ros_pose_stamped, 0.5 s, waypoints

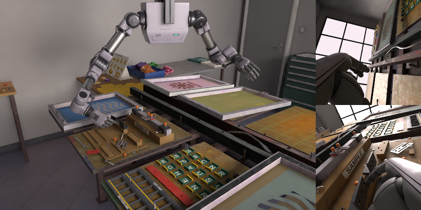R 320 -404 43, -40 68 -61, 90 43 -11, 36, tips 15 11 124, 24 81 125, 5 44 74, -11 40 66, -27 38 60. L 427 413 282, 42 53 -74, -90 36 -26, 96, tips 15 12 123, 26 -105 124, 5 -106 125, -16 -106 122, -40 -102 103. Base. Camera 1669 -471 668, -90 23 -36, 25 97 0
right_pose: {position: {x: 0.3200, y: -0.4037, z: 0.0431}, orientation: {x: -0.499, y: -0.747, z: -0.192, w: 0.395}}
right_gripper: {position: 0.0358}
right_thumb: {thumb_x: 0.0149, thumb_y: 0.0114, thumb_z: 0.1244}
right_index: {index_x: 0.0236, index_y: 0.0809, index_z: 0.1253}
right_middle: {middle_x: 0.0050, middle_y: 0.0435, middle_z: 0.0741}
right_ring: {ring_x: -0.0113, ring_y: 0.0400, ring_z: 0.0659}
right_little: {little_x: -0.0271, little_y: 0.0377, little_z: 0.0597}
left_pose: {position: {x: 0.4271, y: 0.4133, z: 0.2820}, orientation: {x: -0.558, y: 0.746, z: 0.091, w: 0.351}}
left_gripper: {position: 0.0960}
left_thumb: {thumb_x: 0.0150, thumb_y: 0.0120, thumb_z: 0.1231}
left_index: {index_x: 0.0259, index_y: -0.1054, index_z: 0.1244}
left_middle: {middle_x: 0.0050, middle_y: -0.1062, middle_z: 0.1253}
left_ring: {ring_x: -0.0161, ring_y: -0.1063, ring_z: 0.1217}
left_little: {little_x: -0.0397, little_y: -0.1020, little_z: 0.1032}
base: {forward: 0.0000, left: 0.0000, turn_left: 0.000}

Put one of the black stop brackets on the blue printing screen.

right_pose: {position: {x: 0.3189, y: -0.4040, z: 0.0423}, orientation: {x: -0.500, y: -0.747, z: -0.189, w: 0.396}}
right_gripper: {position: 0.0171}
right_thumb: {thumb_x: 0.0149, thumb_y: 0.0192, thumb_z: 0.1239}
right_index: {index_x: 0.0223, index_y: 0.0718, index_z: 0.1250}
right_middle: {middle_x: 0.0050, middle_y: 0.0435, middle_z: 0.0721}
right_ring: {ring_x: -0.0113, ring_y: 0.0400, ring_z: 0.0639}
right_little: {little_x: -0.0270, little_y: 0.0377, little_z: 0.0577}
left_pose: {position: {x: 0.4269, y: 0.4133, z: 0.2820}, orientation: {x: -0.558, y: 0.746, z: 0.091, w: 0.351}}
